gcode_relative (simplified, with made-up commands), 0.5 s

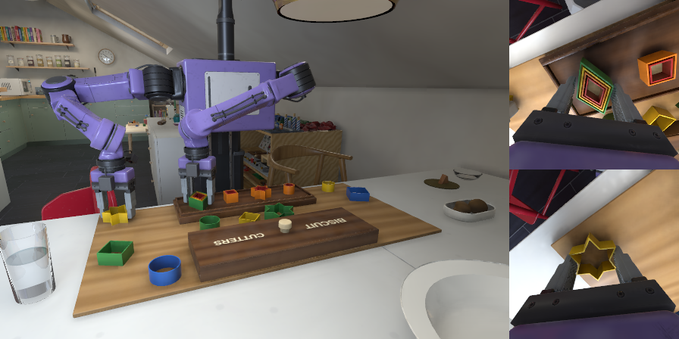R 321 -396 30, 0 0 -100, 40 92 0, 63. L 345 -179 50, 0 0 -100, 53 85 0, 62. Base. Camera 1150 -332 366, -89 36 -27, 37 93 1

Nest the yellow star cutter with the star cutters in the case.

T1 G91 G1 X0.6 Y13.5 Z53.4 A0.0 B-0.1 C1.5 S60.3
T2 G91 G1 X-1.2 Y30.8 Z43.2 A0.1 B0.0 C2.2 S62.4
